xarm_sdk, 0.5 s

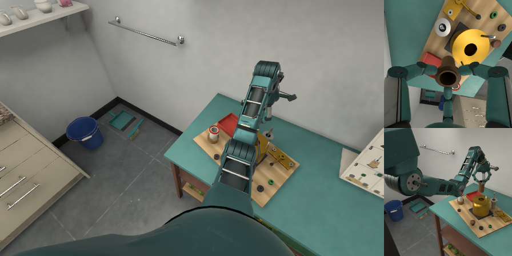R 651 -59 217, -1 0 -100, -88 47 1, 46, tips 0 -32 140, 27 16 140, -27 16 140. Base. Camera 101 27 738, 58 22 -78, 35 -93 0
arm.set_servo_cartesian([650.6, -58.6, 217.1, 179.2, -0.2, -117.9])
arm.set_gripper_position(267)
arm.move_thumb(0.0, -31.9, 140.4)
arm.move_index(27.0, 15.6, 139.6)
arm.move_middle(-27.2, 15.7, 139.8)
base.move(0.0, 0.0, 0.0)

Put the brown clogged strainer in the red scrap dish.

arm.set_servo_cartesian([709.5, 16.8, 145.3, 179.9, -0.3, -116.1])
arm.set_gripper_position(181)
arm.move_thumb(0.0, -25.3, 137.8)
arm.move_index(17.6, 10.5, 135.8)
arm.move_middle(-17.6, 10.5, 136.0)
